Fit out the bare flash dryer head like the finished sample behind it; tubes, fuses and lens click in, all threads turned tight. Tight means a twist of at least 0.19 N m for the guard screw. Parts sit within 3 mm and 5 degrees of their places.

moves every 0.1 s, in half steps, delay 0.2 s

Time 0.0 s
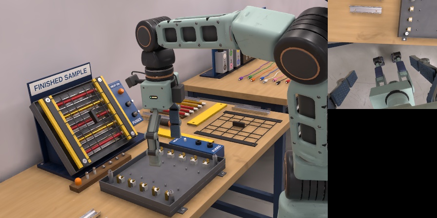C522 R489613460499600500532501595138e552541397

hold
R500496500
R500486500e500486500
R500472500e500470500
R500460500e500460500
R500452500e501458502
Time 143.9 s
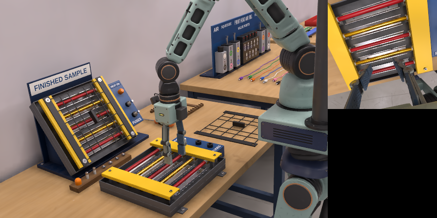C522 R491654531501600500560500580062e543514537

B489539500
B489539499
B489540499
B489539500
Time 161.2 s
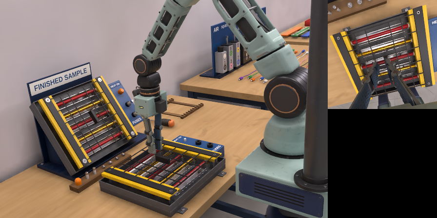C522 R473649544500600500563500578027e522517507

R400516491500520500500
R404518489500522500500
R403516487501522502500
R400514486501520502500
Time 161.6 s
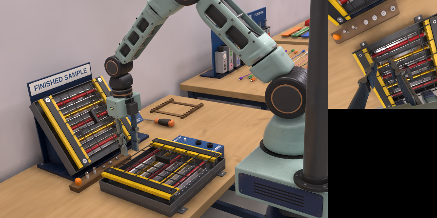C522 R448652542501600499575500566034e508528507

R402512490501516502500
R400514491501512502500
R401518493501510502500
R405524495
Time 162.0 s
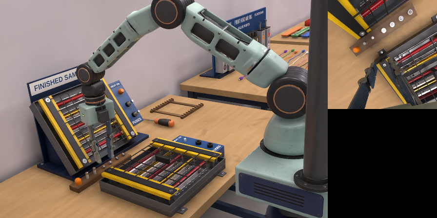C522 R429654540501600500583499556034e495542505

R421528497499504503500
R451532500
R478524502
hold
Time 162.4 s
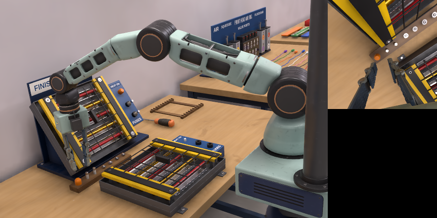C522 R411660538502600499585499553034e487562506

hold
R500498500501500502500
hold
hold
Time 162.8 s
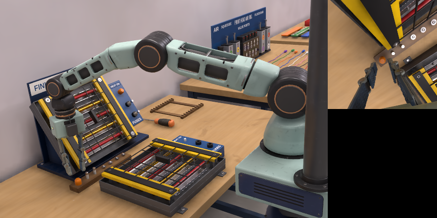C522 R410662538500600500585500553034e486563506

R498518501
R498536501
R500544500
R500540500
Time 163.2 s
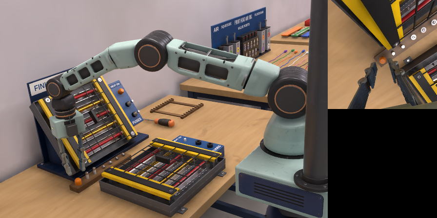C522 R410665538500600500585500553034e486565506

R500528500
R500518500
R500508500
hold
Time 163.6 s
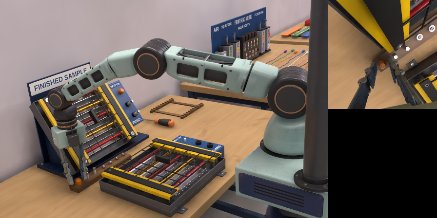C522 R410672538500600500585500553034e485569507

hold
R500500500500500500466
hold
hold
hold
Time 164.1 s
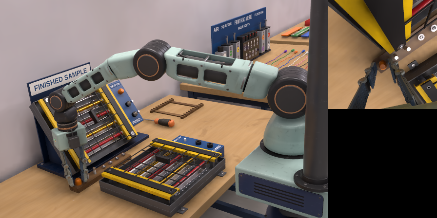C522 R410673538500600500585500553031e485569507

hold
hold
hold
hold
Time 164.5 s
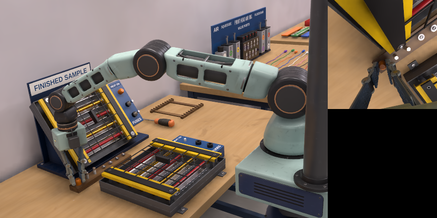C522 R410673538500600500585500553020e485569507

R504478500
R514454501
R544440506
R573446516
R589450530500502500500
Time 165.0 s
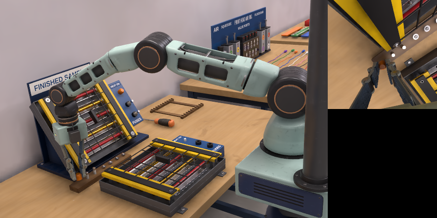C522 R414665539500600500585500553020e488559506

R590460543
R589470553
R587476561
R588480566499502498500
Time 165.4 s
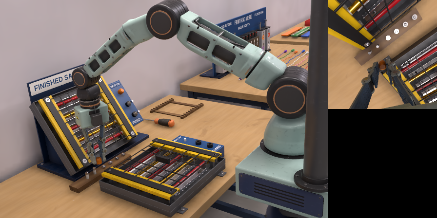C522 R433656547499600500586501552020e499540509

R586484567
R585490570
R584494568501502497500
R586496567
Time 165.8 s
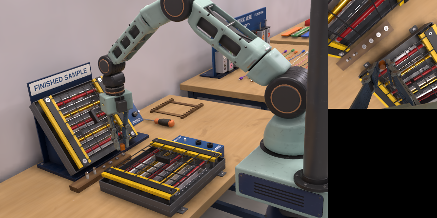C522 R452652562499600500586501551020e509532516

R587500564
R588504563
R590508562500502500500
R590512558
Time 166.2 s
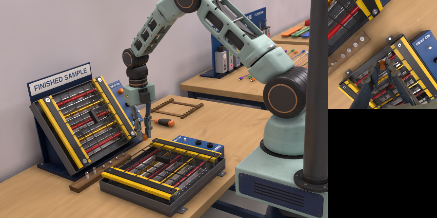C522 R471652576500600500586500550020e517529523

R595514554
R596518549
R593522544
R570524530
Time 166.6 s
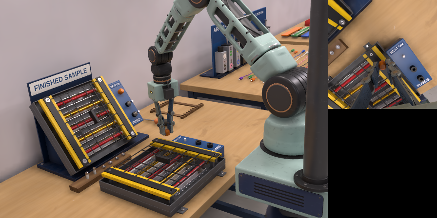C522 R492655588500600500587500550020e526528530

R547522518
R520512506
hold
hold
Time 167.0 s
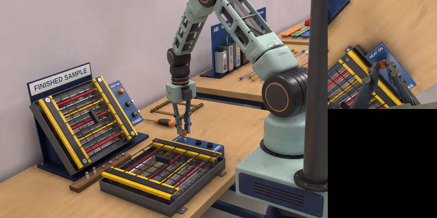C522 R503660593500600500587500550020e531529535

R500500500
R500502500
R500512500
R500522500
R501524502
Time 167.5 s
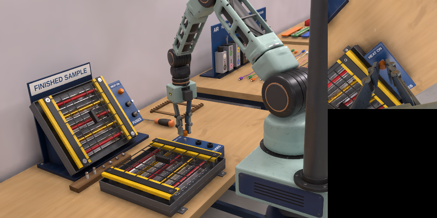C522 R503660593500600500587500550020e530529535

R501518502
hold
R500502500
hold
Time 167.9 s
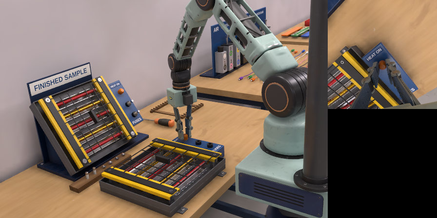C522 R503664593500600500587500550020e530532536

hold
R500506500
R500512500
R500514500
R500516500
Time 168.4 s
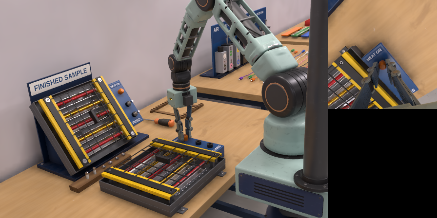C522 R503665593500600500587500550020e529532537

R500522500
R500526500
R500528500
hold
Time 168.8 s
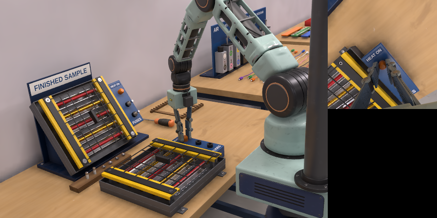C522 R503665593500600500587500550020e529532537

hold
R500512500
R500500500
R500496500
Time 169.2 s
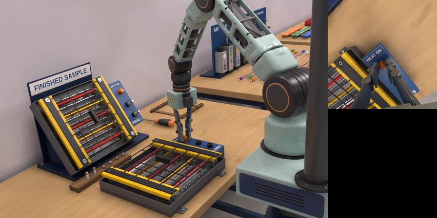C522 R503666593500600500587500550020e529533537

hold
hold
R500496500500500500511
hold
hold
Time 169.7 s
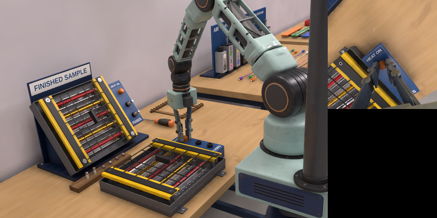C522 R503666593500600500587500549021e529532537

hold
R500492500
R499472498
R484460489500498500500
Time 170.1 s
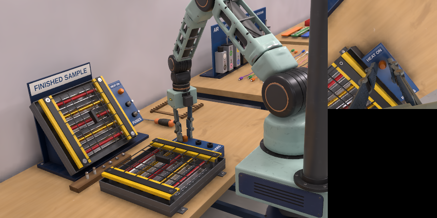C522 R503664593500600500587500549032e530532536

R454462472500496500500
R428470455499494498491
R413476450500492500500
R411484451500490500500
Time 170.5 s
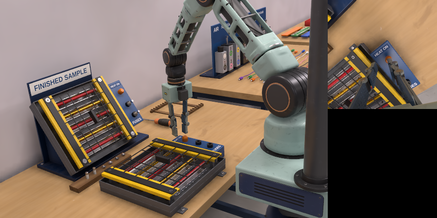C522 R494656587500600500586500552032e527527530

R411490454500488500500
R409494455500486500500
R407496456500486500500
R404498458498484501500
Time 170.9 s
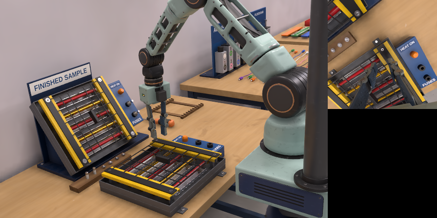C522 R474654577500600500581499559027e519529524

R406502462498482501500
R405508464501480502500
R405512467501478502500
R404516465501478502500
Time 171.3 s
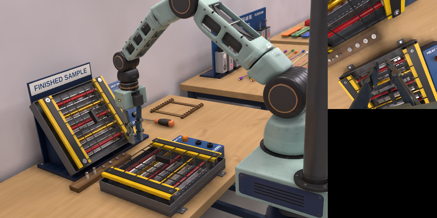C522 R453654569500600500572500569023e510535521

R407520463500482500500
R412522460500486500500
R412522456499486503500
R426522461499490503500
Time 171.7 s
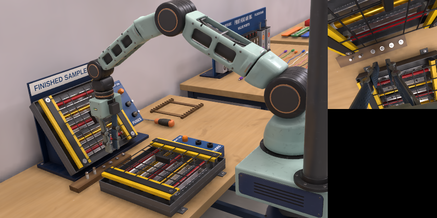C522 R433658561501600500562499579023e499547519

R450520472501494502500
R474514485
R490504495
R497500499
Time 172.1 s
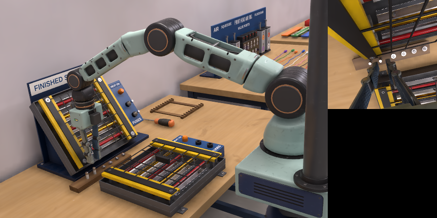C522 R421662554500600500557500582023e493557516

hold
hold
R502516499
R502532499
R502538499
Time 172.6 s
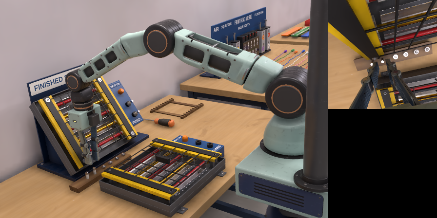C522 R421663554500600500557500582023e493557516

R500532500
R500524500
R500516500
hold
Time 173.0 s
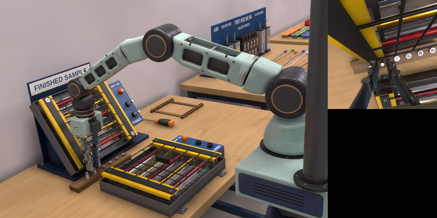C522 R421670554500600500557500582023e491561517

R500502500
hold
R500502500500500500478
hold
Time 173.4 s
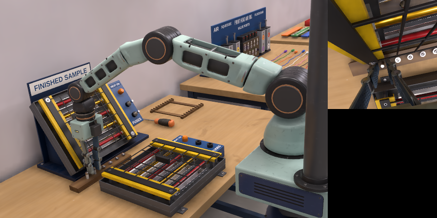C522 R421671554500600500557500582023e491562517

hold
hold
hold
hold
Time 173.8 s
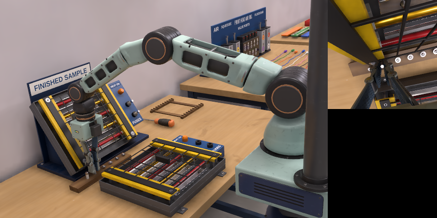C522 R421672554500600500557500582009e491562517

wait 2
R500480500
R504462502
R526452512500504500500
R551454522499508498500
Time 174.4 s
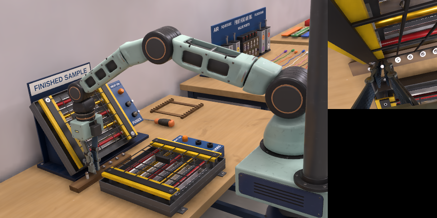C522 R421669554500600500557500582009e492559517

R571456531499510498500
R581458537499512498500
R585460539500514500500
R590462539499516498500
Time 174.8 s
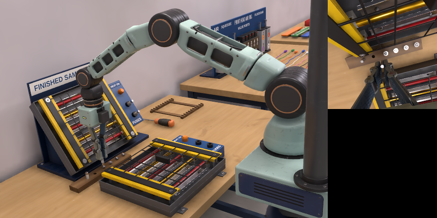C522 R433659559500600500562500578009e501544519

R591466538499518498500
R591470538499518498500
R593478537499518498500
R598484533499518498500
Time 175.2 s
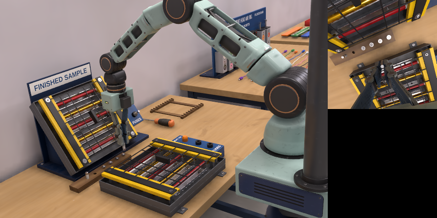C522 R453651567499600500571500570009e512532520

R598494529499516498500
R596500526500516500500
R600504525500516500500
R602506524499514498500
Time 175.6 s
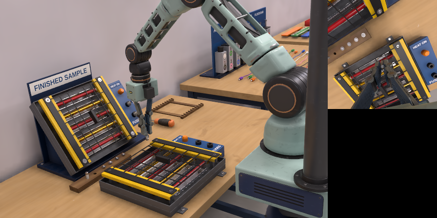C522 R474648574500600500580501560009e522524522

R601510522499512498500
R599514524501512497500
R598516522502512499500
R590516520500510500500
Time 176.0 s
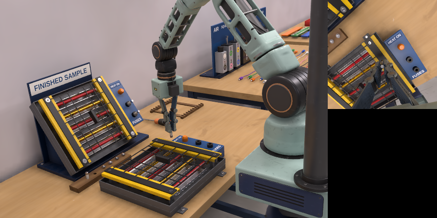C522 R496650579500600500586500551009e531520524

R570516515499508498500
R546516509
R521510504
R506502501500502500500
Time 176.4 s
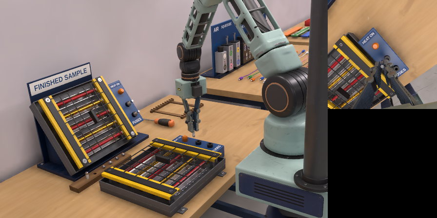C522 R513654583500600499589500545009e537520528

hold
R498500501
hold
hold
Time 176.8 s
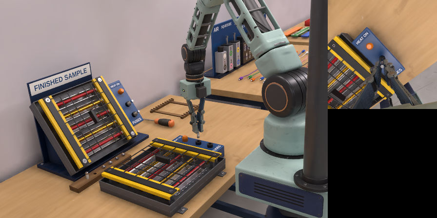C522 R515654584500600499590500544009e537520528

R500512500
R500522500
R498524501
R498516501
R500510500
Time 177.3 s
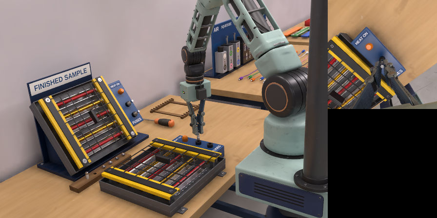C522 R515658584500600499590500544009e536522530

hold
hold
R500510500
R500516500
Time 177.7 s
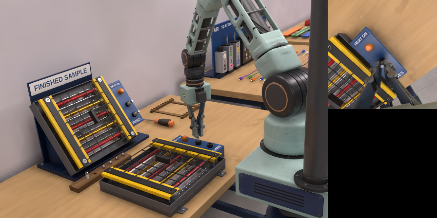C522 R515659584500600500590500544009e536522530

R500520500
R500522500
R500528500
R499532498500500500500
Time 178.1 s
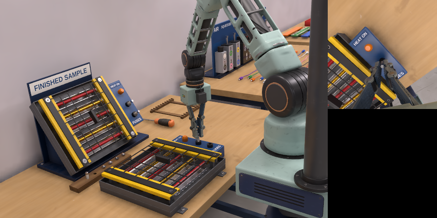C522 R515660584500600500590500544009e536523531

hold
R501522497
hold
hold
